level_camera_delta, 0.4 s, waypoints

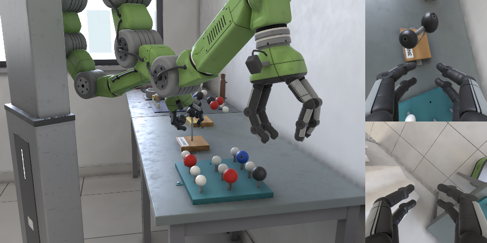R 181 179 601, 15 97 -19, -77 24 59, 46, tips 18 -31 147, 18 31 146, -18 30 146, -18 -30 146. L 27 327 1235, 36 81 46, 92 -38 -5, 40, tips 18 28 147, 18 -28 147, -18 -28 147, -18 28 147. Base. Camera 444, 0 26 97, 100 0 0

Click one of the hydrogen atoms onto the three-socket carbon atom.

R499499501t500500500i500501500m500501500r500499500 L541510469436466480500t500500500i500500500r500500500 B500500500
